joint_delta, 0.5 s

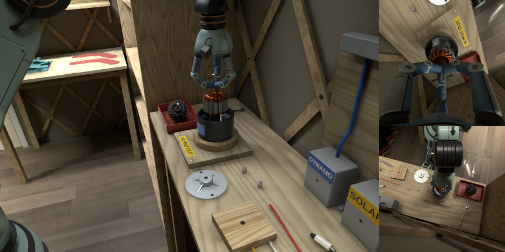R joints -17 20 68 -3 81 -103, 519 148 178, 0 1 -100, -49 87 1, 2, tips 0 -9 132, 8 5 132, -8 5 133. Torso joints 151. Base. Camera 286 -496 442, 21 85 -48, 96 -27 -6

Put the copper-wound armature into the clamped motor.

R500500513500487501503t500514488i479492481m521488480
